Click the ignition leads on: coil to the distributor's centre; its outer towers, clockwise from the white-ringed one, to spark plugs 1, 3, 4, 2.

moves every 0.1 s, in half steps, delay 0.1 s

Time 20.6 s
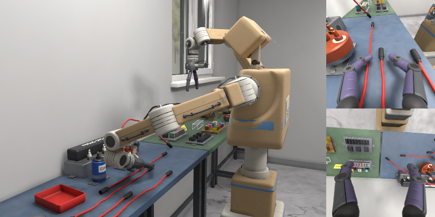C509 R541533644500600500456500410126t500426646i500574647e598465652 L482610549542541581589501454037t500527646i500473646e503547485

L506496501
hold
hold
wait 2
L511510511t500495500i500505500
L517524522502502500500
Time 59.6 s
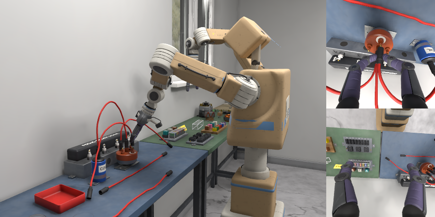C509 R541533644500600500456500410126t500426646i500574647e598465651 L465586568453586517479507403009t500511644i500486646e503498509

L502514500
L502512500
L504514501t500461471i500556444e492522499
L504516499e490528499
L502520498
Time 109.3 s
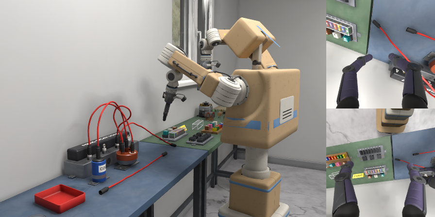C509 R561533658500600500437500422126t500426646i500574647e618465652 L504572632483594531485529405038t500527646i500473646e509494558

L518546498523492475500
L518548500524492473500
L516548500522494473500e459562460
L514550502522494475500e467564463
L514552504522492475500
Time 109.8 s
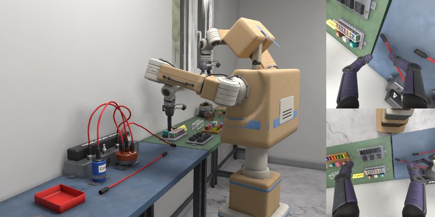C509 R561533658500600500437500422126t500426646i500574647e618465652 L509585633503587550501550413038t500527646i500473646e495509547

L513556508522490473500
L508556513520490472500
L506554519516492472500
L503548523511496477500
L501538524506498483500
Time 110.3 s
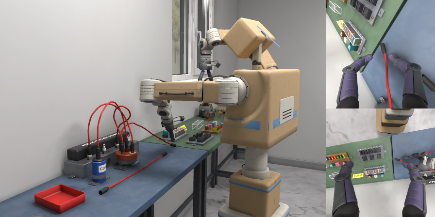C509 R560533658500600500437500422126t500426646i500574647e618465652 L512600637518574565523561424038t500527646i500473646e489530539

L500520516503498490500
hold
hold
hold
hold
hold
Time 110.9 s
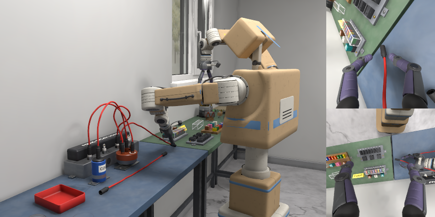C509 R561533658500600500437500422126t500426646i500574647e618465652 L512605640523570568529561427038t500527646i500473646e490536540

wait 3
L504496501
L504496503
hold
hold
L502498498
L502502500502500498500t500495500i500505500
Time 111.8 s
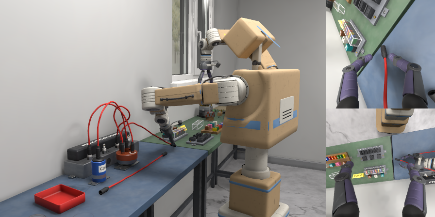C509 R561533658500600500437500422126t500426646i500574647e618465652 L512605641523570568529561427038t500527646i500473646e490536541

L503518506509500491500
L504534513516498486500t500495500i500505500e508546497
L506534513511498489500t500495500i500505500
L507522509t500495500i500505500
L505508505t500495500i500505500
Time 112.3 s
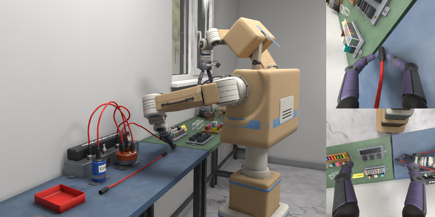C509 R560533658500600500437500422126t500426646i500574647e618465652 L513612644528562573534564432024t500520646i500479646e492544541

L504502501t500495500i500505500
Lt500496500i500505500
Lt500496500i500505500
Lt500496498i500507497
Lt500489495i500518492
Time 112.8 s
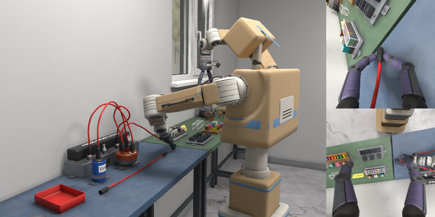C509 R560533658500600500437500422126t500426646i500574647e618465652 L513613644528562573534565432014t500514646i500484647e493545541

Lt500482490i500529485
Lt500480490i500529485
Lt500480490i500530484
hold
hold
L493482491497504508500t500470481i500543470
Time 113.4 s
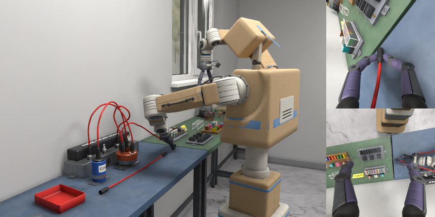C509 R561533658500600500437500422126t500426646i500574647e618465652 L513613644528562573534565432010t500512645i500485646e493545541

L486466482492508515500t500460469i500554450
L477458473487510522500t500459468i500554448
L474456468484512526500
L469452464482514528500t500461470
L465452461482514528500i500555447
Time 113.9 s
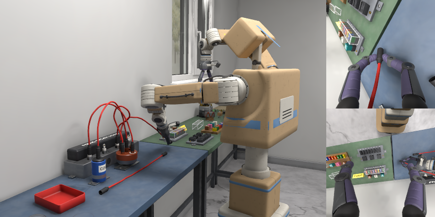C509 R561533658500600500437500422126t500426646i500574647e618465652 L507604638521574564517562423009t500511644i500485646e490534540

L465454461482514528500
L465456461482514528500e506432503
L463456461482514530500
L463456461482514530500
L463456463482512528500
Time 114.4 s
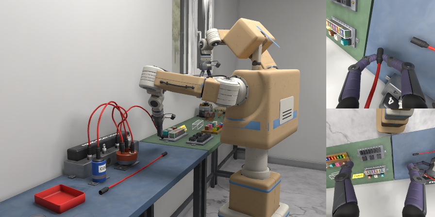C509 R560533658500600500437500422126t500426646i500574647e618465652 L496593627506587550490550414009t500511644i500485646e490515539

L462458465480512528500
L460458464480514530500
L460462464480514528500
L458464468482514528500
L457468472482512528500
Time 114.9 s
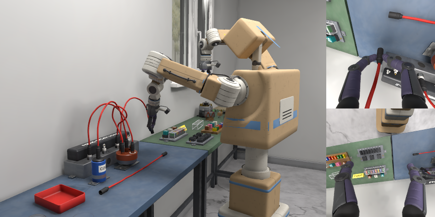C509 R561533658500600500437500422126t500426646i500574647e618465652 L484583617488593534468529410009t500511644i500485646e494502540

L455472476480512528500e525466525
L452476484480512528500
L449490501485510524500
L448506515490506517500
L455518518
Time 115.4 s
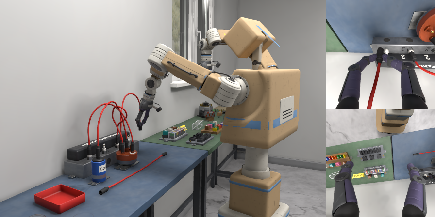C509 R561533658500600500437500422126t500426646i500574647e618465652 L469578613469593522454506411009t500511644i500485646e500495546

L470522514499500504500
L485514506
hold
hold
hold
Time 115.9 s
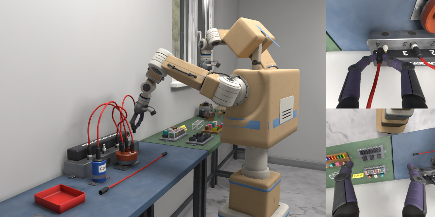C509 R561533658500600500437500422126t500426646i500574647e618465652 L463582616467592521454503411009t500511644i500485646e501499551

hold
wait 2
L484500496502500498500
L467500494506500497500e485524494
L465502493506500497500
L473504492504500497500
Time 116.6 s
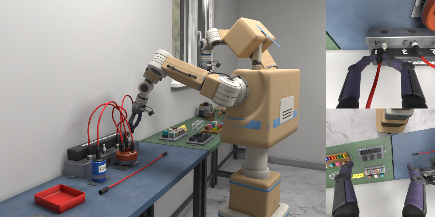C509 R561533658500600500437500422126t500426646i500574647e618465652 L459582616468592523454506411009t500511644i500485646e499501550

L485506494
L498508498502500500500
L504510499
L504508499
L502508498
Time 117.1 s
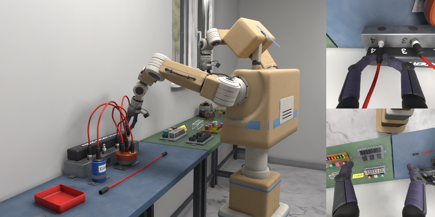C509 R561533658500600500437500422126t500426646i500574647e618465652 L455585615469592525454509412009t500511644i500485646e497504549

L502510498
L502514498t500462472i500555446
L502518498
L502522498
L502526498
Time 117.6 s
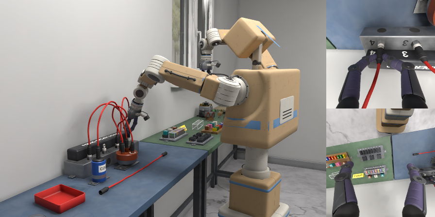C509 R561533657500600500437500422126t500426646i500574647e618465652 L455588615469592525454509412009t500510644i500485646e497506549

L502532498
L502538498t500462470i500555448
hold
hold
L502514500
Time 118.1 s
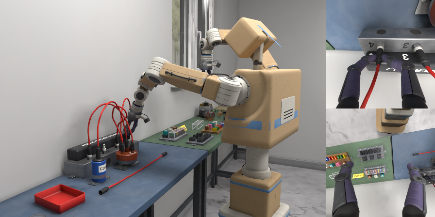C509 R561533657500600500437500422126t500426646i500574647e618465652 L455591615468591526454509411008t500509642i500484645e496508549

L502502500
L502500500
hold
hold
hold
